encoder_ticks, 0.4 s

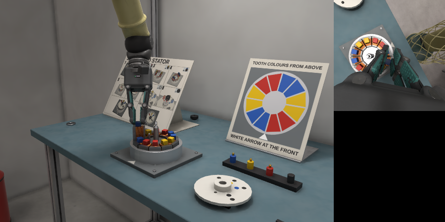R joints 142 1 12 113 -27 -55 166, 607 -197 127, -30 -31 -90, -71 70 0, 16. Torso joints 656. Base. Camera 92 -854 368, 67 70 -26, 72 -69 0
3665,2054,2180,3335,1739,1426,3934,16,656,0,0,2048

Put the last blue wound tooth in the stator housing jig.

3647,1987,2130,3335,1818,1482,3868,0,657,0,0,2048
